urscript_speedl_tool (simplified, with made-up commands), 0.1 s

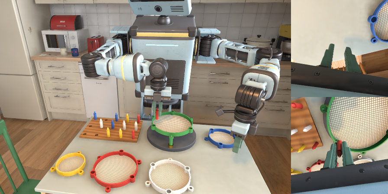R 52 425 761, -1 100 0, 99 1 -14, 13. L 344 473 585, 1 100 0, 62 0 79, 26. Base. Camera 673, 0 41 91, 100 0 0

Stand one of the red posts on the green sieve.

right: speedl(in_tool([-0.029, 0.237, -0.009, 0.00, 0.00, 0.00]), a=5)
right: rq_move(255)
left: speedl(in_tool([0.000, 0.000, 0.000, 0.00, 0.00, 0.00]), a=5)
left: rq_move(195)
set_base([0.000, 0.000, 0.00])
